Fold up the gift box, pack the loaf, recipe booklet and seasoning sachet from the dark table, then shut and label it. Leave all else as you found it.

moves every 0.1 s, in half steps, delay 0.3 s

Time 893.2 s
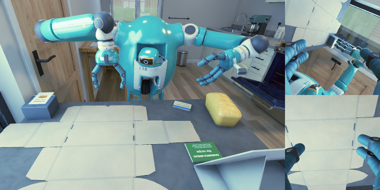C530 R465568388504600494600497509082t500446646i512545646m488545646e397523423 L559552383411536472481414452083t500554646i512454646m488454646e646541464

R453530457495500498500t500509493i500497495m500497495 L471524447551450579500t500490494i500503496m500503496
R453530457495500498500t500509490 L464520447556454580500t500491491
R453530457495500498500t500505498i500497498m500497498 L457518445561460578500
R451530458t500507503i500494498m500494498 L450518441566464572500t500497497e450544448
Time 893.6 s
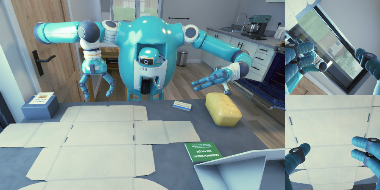C530 R455575378506599492600495509062t500457643i512536637m488536637e393525428 L554556370419499442548442434062t500543643i512464637m488464637e642560467

R451530458496500499500t500499501i500501500m500501500 L443524440568468565500t500497502i500504498m500504498e443532433
R453530457495500498500t500502496i500501500m500501500 L437534442569470552500t500500499i500500499m500500499e440508421
R453528457495500498500t500504496i500498500m500498500 L437542442570472537500t500498499i500502499m500502499e439484411
R452528455495500498500t500500495i500502500m500502500 L442554449572472519500t500501497i500498500m500498500
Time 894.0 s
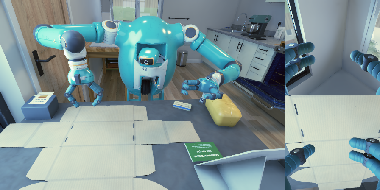C530 R445581369507599489599494509051t500464641i512532635m488532635e390528430 L545561357442493419580511441055t500537637i512465636m488465636e631571457

R453532457 L450566454571474503500i500498501m500498501
R453530457495502498500t500497498 L461566463567478487500
R453530457 L473566471563480475500
R453530457496500499500 L481562481561486468500
